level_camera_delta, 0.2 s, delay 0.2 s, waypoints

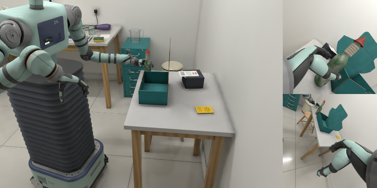R -263 440 727, 0 100 0, 83 0 55, 73, tips 13 -3 104, 18 83 105, 4 82 105. L 26 594 1363, 23 0 -97, -97 0 -23, 61, tips 13 -2 104, 18 -75 105, 4 -77 105. Base. Camera 1420, -1 51 86, 100 1 0

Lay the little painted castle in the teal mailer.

R500500500500500500501t500500500i500500501 L505500477502500500484t500491500i500508500m500508500
